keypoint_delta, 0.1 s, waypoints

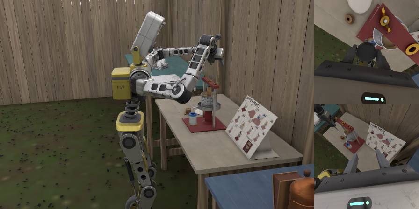R 316 362 1675, 37 66 65, 87 0 -50, 52. L 272 598 2273, 0 100 -1, 57 -1 -82, 55. Base. Camera 946, -1 33 94, 100 3 0

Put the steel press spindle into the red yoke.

R500500500499501500499501500 L510450460514500530486500470 B500500501
